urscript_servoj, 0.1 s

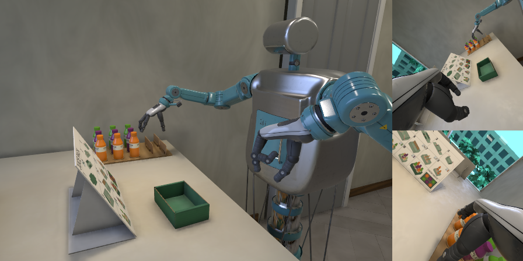R joints -9 66 25 99 72 -61 -5, 440 -532 1022, 8 1 -100, 100 6 8, 96, tips 15 -12 123, 21 105 124, 4 104 125. L joints 39 71 -5 98 111 -86 -41, 430 378 1171, 10 -17 -98, -49 85 -20, 17, tips 15 -24 124, 15 -70 125, 6 -43 74. Torso joints 371. Base. Camera 787 809 1408, -39 -88 -27, -92 40 2
servoj([-0.1590, 1.1514, 0.4388, 1.7312, 1.2511, -1.0716, -0.0916]) # right
rq_move(0) # right
set_thumb([0.015, -0.012, 0.123]) # right
set_index([0.021, 0.105, 0.124]) # right
set_middle([0.004, 0.104, 0.125]) # right
servoj([0.6793, 1.2333, -0.0950, 1.7051, 1.9325, -1.4982, -0.7071]) # left
rq_move(209) # left
set_thumb([0.015, -0.024, 0.124]) # left
set_index([0.015, -0.070, 0.125]) # left
set_middle([0.006, -0.043, 0.074]) # left
set_torso([0.371])
set_base([0.000, 0.000, 0.0000])

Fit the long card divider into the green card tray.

servoj([-0.1567, 1.1501, 0.4370, 1.7180, 1.2588, -1.0681, -0.1048]) # right
set_middle([0.004, 0.106, 0.125]) # right
servoj([0.6878, 1.2310, -0.1013, 1.7153, 1.9274, -1.4968, -0.6948]) # left
set_middle([0.006, -0.044, 0.074]) # left
set_base([0.000, -0.004, -0.0021])
